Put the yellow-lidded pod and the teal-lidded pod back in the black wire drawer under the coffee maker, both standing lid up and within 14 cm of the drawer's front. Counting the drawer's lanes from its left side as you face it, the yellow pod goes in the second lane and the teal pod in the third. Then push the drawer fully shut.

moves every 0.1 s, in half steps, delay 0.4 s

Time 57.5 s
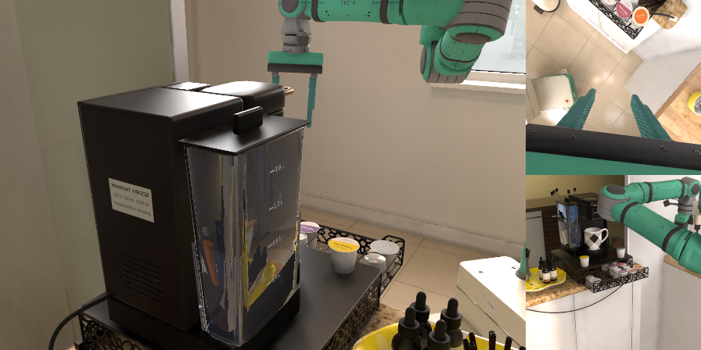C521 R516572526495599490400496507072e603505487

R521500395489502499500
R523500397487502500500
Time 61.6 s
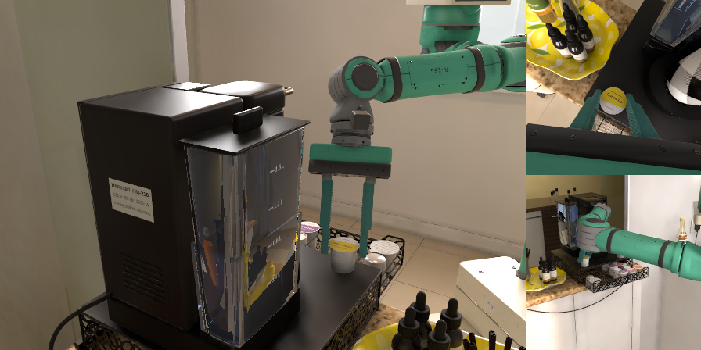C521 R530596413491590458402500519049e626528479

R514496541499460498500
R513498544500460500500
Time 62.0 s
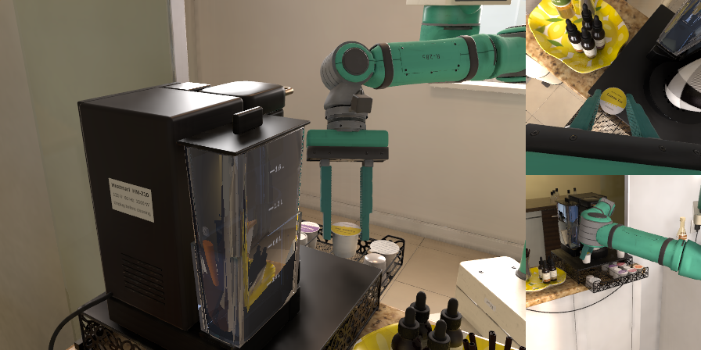C521 R532590418501591458400499498049e623523480

R512502542502462499500
R512504539502460499500
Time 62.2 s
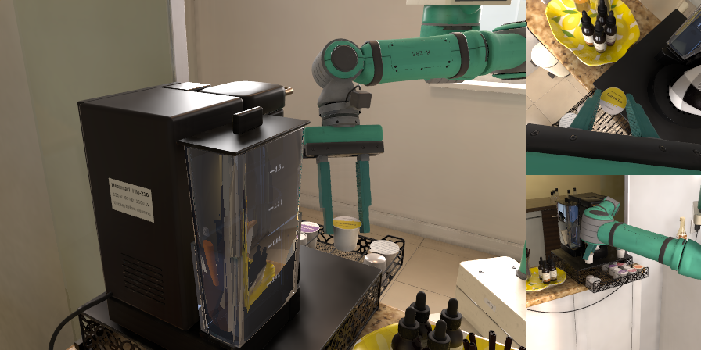C521 R533590421506590457401500487049e622523480

R511508535502460499500
R510514531500460500500
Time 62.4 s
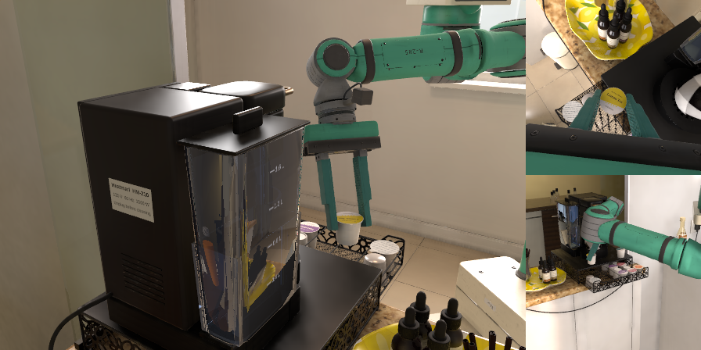C521 R535590427513590459405500468049e619521480

R509520526500460500500
R507522520502462499500e471502503
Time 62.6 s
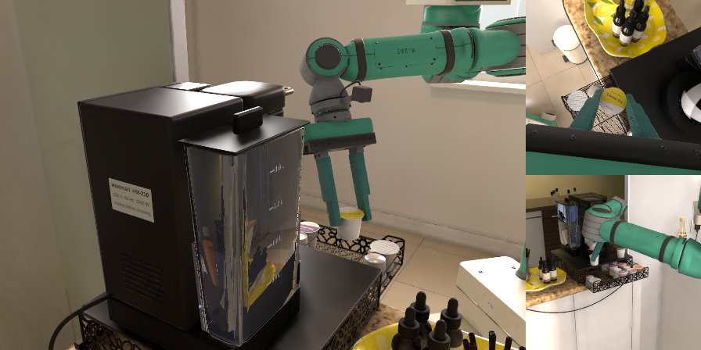C521 R537590431519591462411500455049e617521481

R504528515502468499500e473494505
R505532509500478500500
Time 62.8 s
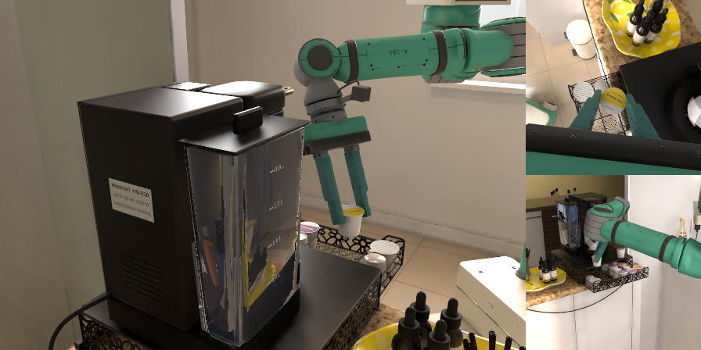C521 R537591434523591464416500446049e615522481

R501528504500490500500
hold
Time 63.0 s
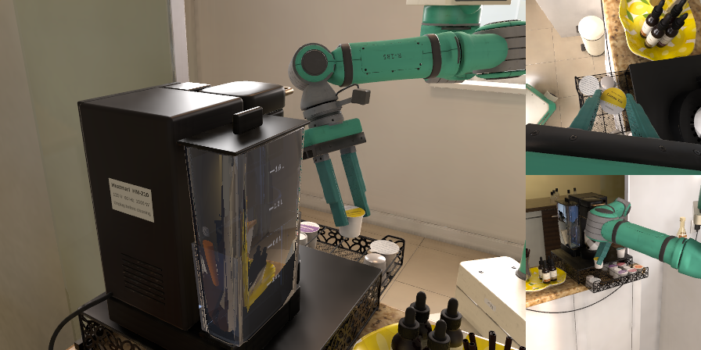C521 R539593438529591469428500431049e611523481

hold
hold
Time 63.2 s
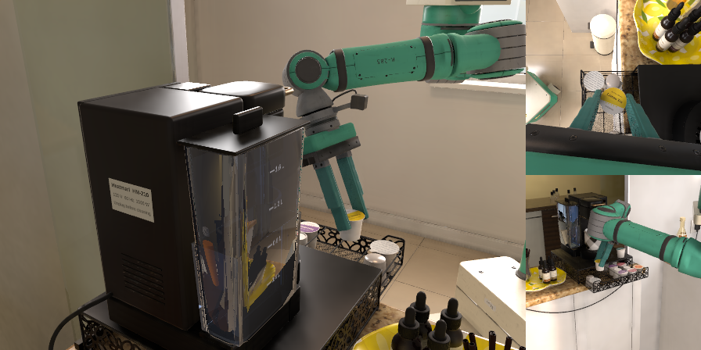C521 R539597439533591473436500423049e609523481

R500510500
R500524500
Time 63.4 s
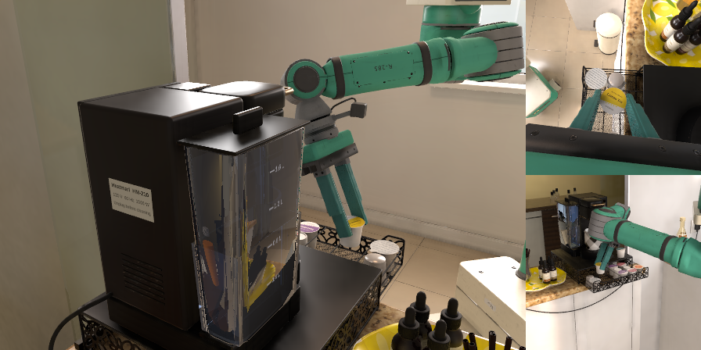C521 R539599439533591474438500422049e609524481

R500540500
R500546500
